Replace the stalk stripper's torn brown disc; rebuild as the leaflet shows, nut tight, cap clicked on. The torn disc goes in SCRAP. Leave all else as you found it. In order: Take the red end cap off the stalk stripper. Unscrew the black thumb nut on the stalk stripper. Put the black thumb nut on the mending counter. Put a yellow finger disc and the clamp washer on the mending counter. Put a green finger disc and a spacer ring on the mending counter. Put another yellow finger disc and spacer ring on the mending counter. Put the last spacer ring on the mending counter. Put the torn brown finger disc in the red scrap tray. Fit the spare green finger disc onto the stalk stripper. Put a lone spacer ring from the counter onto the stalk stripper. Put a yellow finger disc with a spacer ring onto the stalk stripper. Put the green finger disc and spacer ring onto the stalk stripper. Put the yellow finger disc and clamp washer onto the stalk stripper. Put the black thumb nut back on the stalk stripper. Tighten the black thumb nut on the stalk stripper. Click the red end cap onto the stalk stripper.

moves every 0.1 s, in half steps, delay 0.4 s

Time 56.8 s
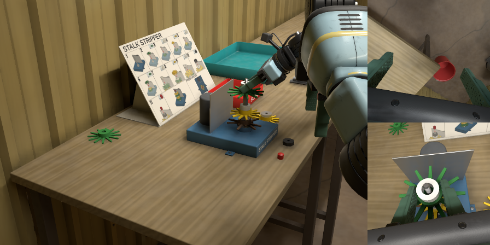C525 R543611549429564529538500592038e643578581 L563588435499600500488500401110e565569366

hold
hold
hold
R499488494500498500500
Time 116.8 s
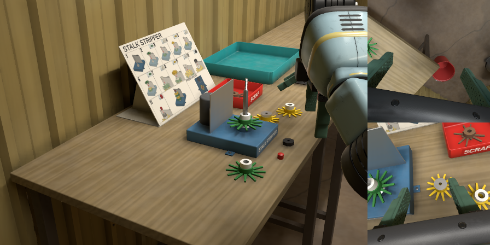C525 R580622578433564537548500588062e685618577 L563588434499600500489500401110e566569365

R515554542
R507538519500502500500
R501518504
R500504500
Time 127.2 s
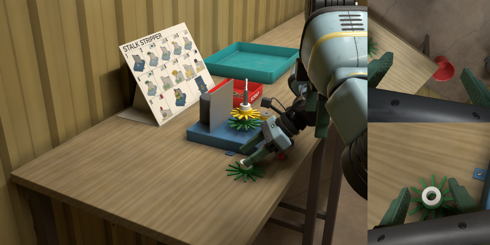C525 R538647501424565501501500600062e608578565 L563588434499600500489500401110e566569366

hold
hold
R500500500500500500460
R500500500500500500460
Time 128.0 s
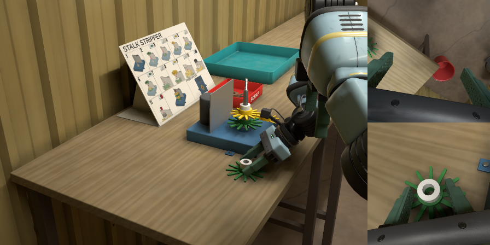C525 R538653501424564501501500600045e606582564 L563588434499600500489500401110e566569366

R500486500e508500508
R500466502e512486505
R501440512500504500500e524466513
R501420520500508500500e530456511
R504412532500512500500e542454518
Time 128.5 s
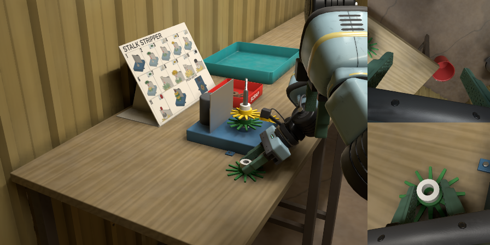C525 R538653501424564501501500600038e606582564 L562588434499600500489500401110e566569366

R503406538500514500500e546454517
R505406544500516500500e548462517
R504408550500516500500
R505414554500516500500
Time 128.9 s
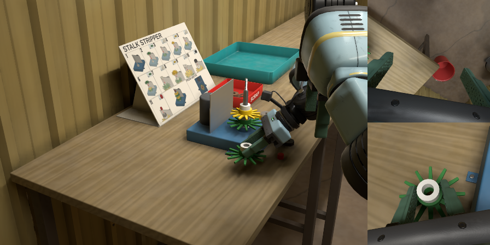C525 R538639504424564504505500600038e610577566 L563588434499600500489500401110e566569366

R504414559500518500500
R505418563500518500500
R507422568502518500500e546494517
R508430574502516500500
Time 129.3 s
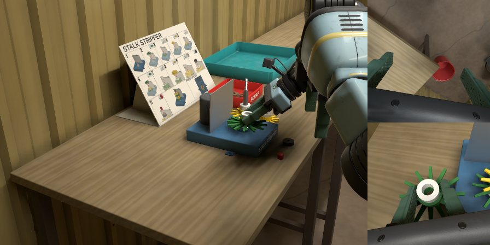C525 R540620514424564512516500599038e621568570 L562588434499600500489500401110e566569365

R510442582500516500500
R510466588500514500500
R509490586500512500500
R507512560500508500500
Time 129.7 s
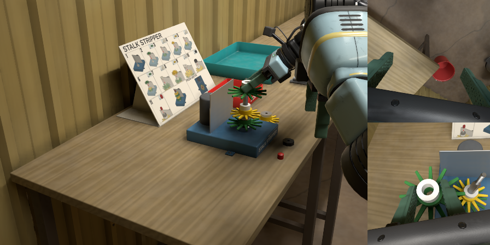C525 R541602528427565522528500596038e631564574 L563588434499600500489500401110e566569366

R504524532502506500500
R500518510
hold
hold
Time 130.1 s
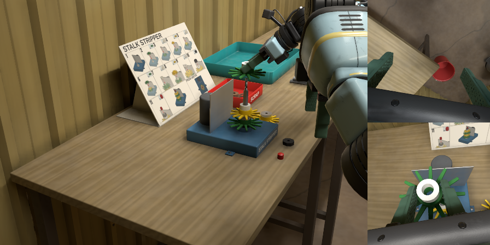C525 R543596546429565528537500593038e641568578 L563588434499600500489500401110e566569365

hold
R500510502
R502520501
R502534501
R502542500e497522505
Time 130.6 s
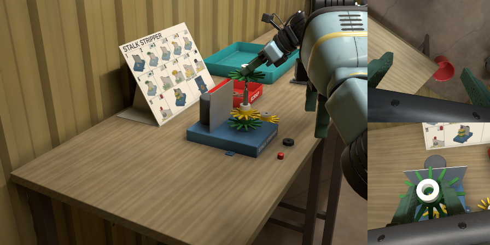C525 R543599548430565530539499592038e643571579 L562588434499600500489500401110e566569366

R500544500
R500538500
R500534500
R500532500
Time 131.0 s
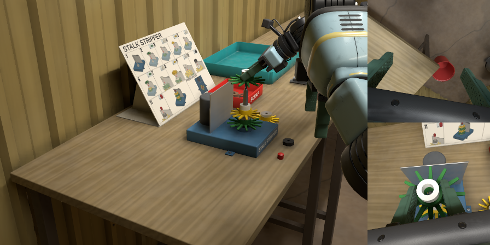C525 R544605549430565530539499592038e643572580 L563588434499600500489500401110e566569366

R502534500
R502532500
R502534500
R502534500
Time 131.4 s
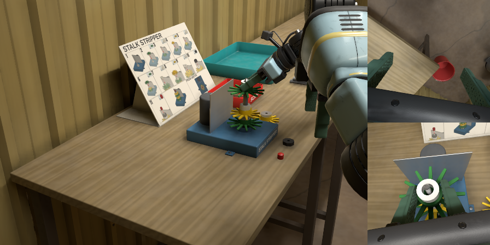C525 R543613549430564530539499592038e642576581 L563588434499600500489500401110e566569366

R502528500
R502520500
hold
hold
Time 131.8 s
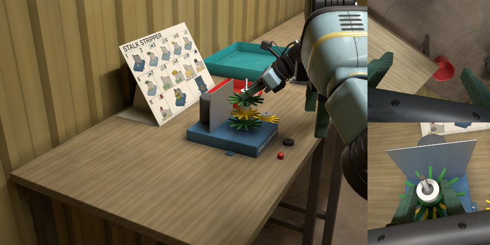C525 R543620549430564530539499592038e642578581 L562588434499600500489500401110e566569366

hold
R502504500
R502502500500500498514
R502500500500500498511
hold
R500498500
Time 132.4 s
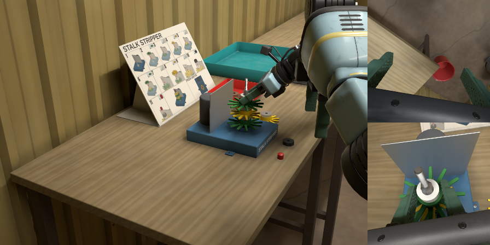C525 R543622549429564530539499592038e642578581 L563588434499600500489500401110e566569366

R500498500500500500513
R500486500
R502474500
R508466498
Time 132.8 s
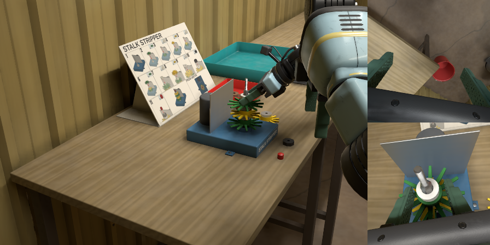C525 R544623549430565530539499592049e642578581 L563588434499600500489500401110e566569366

R522466499
R549482508
R572506523500498500500
R576526549500496500500
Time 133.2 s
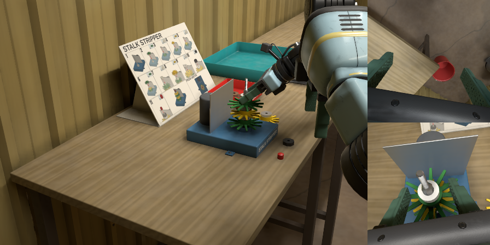C525 R544620549430565530539499592062e642578581 L562588434499600500489500401110e566569366

R567536570500496500500
R549542582500496500500e598612490
R536544588500496500500e588590480
R525550593500496500500e570566476
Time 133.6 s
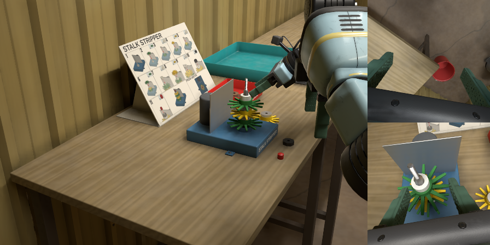C525 R553616551430565530538499592062e652584583 L562588434500600500489500401110e566569365

R516556591
R509562578500498500500
R503566561
R501554537500498502500
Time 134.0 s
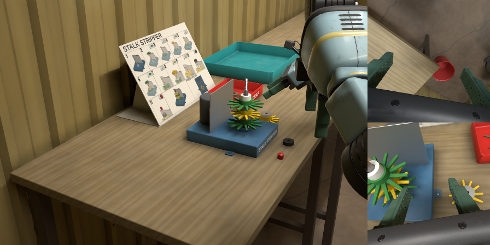C525 R565625568429565527535500594062e673607582 L563588434499600500489500401110e566569365

R500536516
R501518504500500500500
hold
hold
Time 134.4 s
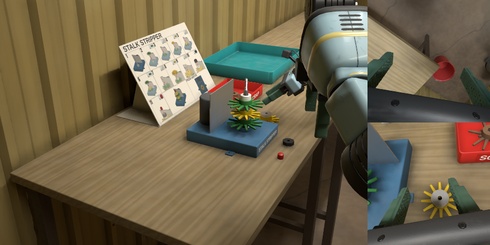C525 R567638585428565526533500594062e682615579 L563588434499600500489500401110e566569365

R500500500
R500502500
R500514500
R500530498
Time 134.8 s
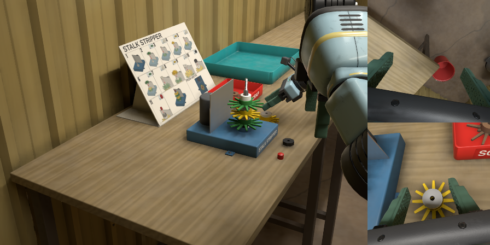C525 R567643587428564525533500594062e684616578 L562588434499600500489500401110e566569366

R502538500
R502538500
R500532500
R500526500
R500514500
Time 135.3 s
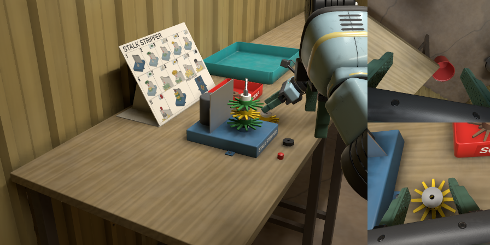C525 R567646587428564525533500594062e684616578 L563588434499600500489500401110e566569366

hold
hold
R500500498500500500460
R500500498500500500460
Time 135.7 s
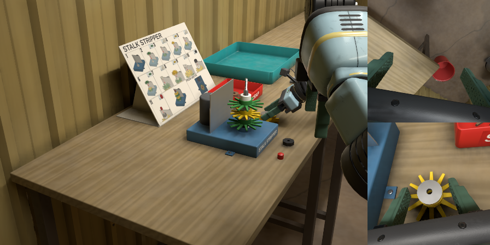C525 R567653587428564525533500594062e684617577 L563588434499600500489500401110e566569366

R500500500500500500460
hold
hold
hold
R500502500500500500460
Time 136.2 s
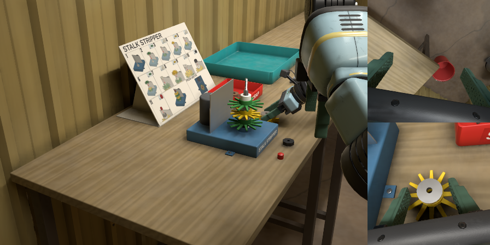C525 R567653587428564525533500594062e684617577 L562588434499600500489500401110e566569366

R500502500500500500490
R500502500500500500490
R500502500500500500490
hold
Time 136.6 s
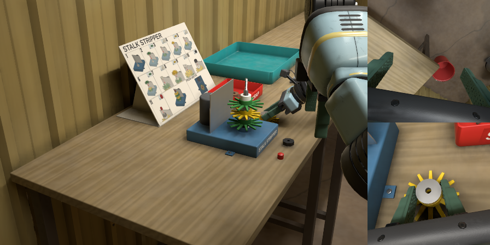C525 R567653587428564525533500594039e684617577 L563588434499600500489500401110e566569366

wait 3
R500488500
R500470498
R494442491
R487422483500502500500
R481412474
R478410470500502500500
R477410465500502500500
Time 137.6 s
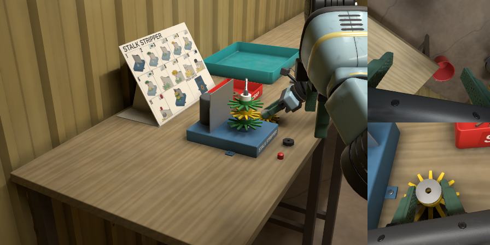C525 R567650587428564525533500594038e684617577 L562588434499600500489500401110e566569366

R474412461500502500500
R473414457500502500500
R470416456500504500500
R468418452
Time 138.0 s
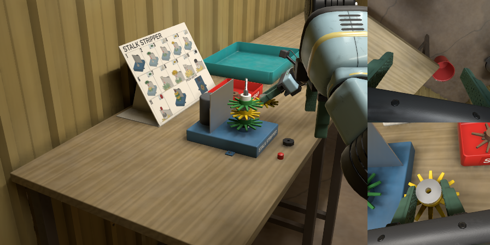C525 R564633581428564526534500594038e678612580 L562588434499600500489500401110e566569366

R467422449500502500500
R463430443500502500500
R459442436
R456462431500502500500
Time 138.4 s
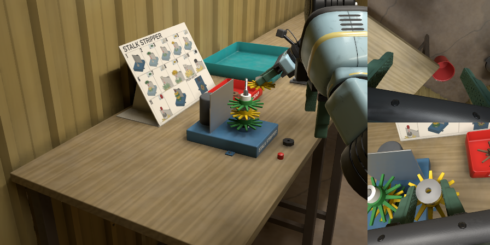C525 R558614572429564528536500593038e667600584 L563588434499600500489500401110e566569366

R456482431e433432478
R467504449e451462483
R483518473500500502500
R496516491
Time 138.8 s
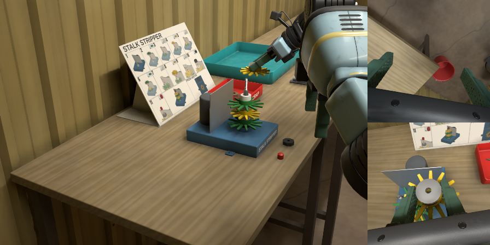C525 R550599560429564529537500593038e654582583 L563588434499600500489500401110e566569366

R500506498
hold
hold
R500510500
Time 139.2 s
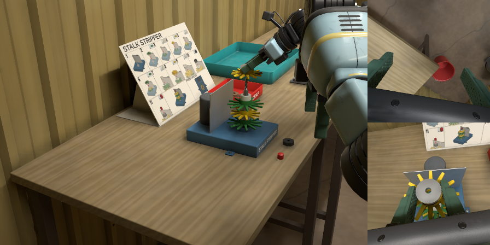C525 R543599549429564530538500592038e643572580 L562589434500600500489500401110e566569366

R502520500
R502528501
R500528502
R500526500
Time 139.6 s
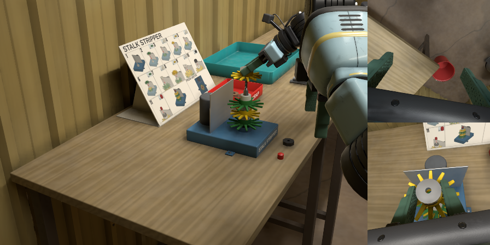C525 R543600549429564529538500592038e643572580 L562588434499600500489500401110e566569366

R500522500
R500520500
R500522500
R502528500
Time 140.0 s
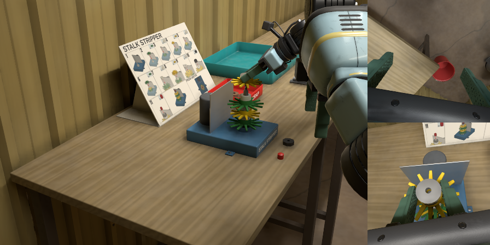C525 R543606549429564530538500592038e643574580 L563588434499600500489500401110e566569366

R502530500
R500524500
R500518500
hold
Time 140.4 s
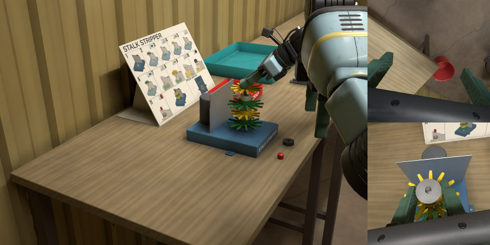C525 R543610549429564529538500592038e643575581 L563588434499600500489500401110e566569366

hold
hold
R500504500
R500500500500500498514
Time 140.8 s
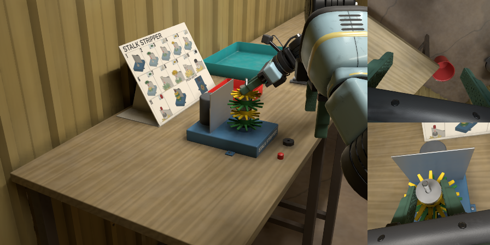C525 R543614549429563530538500592038e643577581 L563588434499600500489500401110e566569366

R500500500500500498511
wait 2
R500498500500500500513
R500486500
R502472500
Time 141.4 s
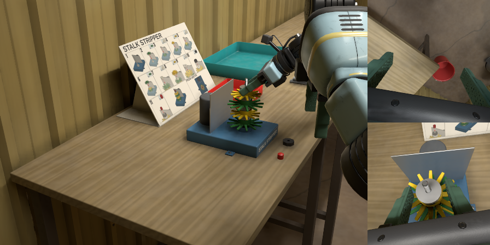C525 R543614549429564529538500592050e643577581 L562588434499600500489500401110e566569366

R516472496
R534484489500500500496
R556510484
R571538480497504495497
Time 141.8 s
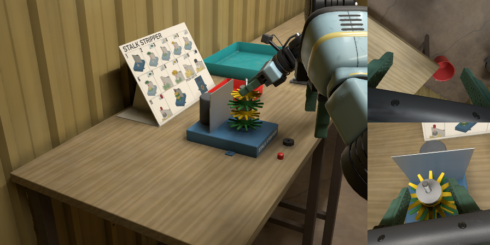C525 R543613549429564529538500592062e643576581 L562588434499600500489500401110e566569366

R580564482487518474500e510520506
R582578482474532453500
R580592480459542436500
R575598479449548428500
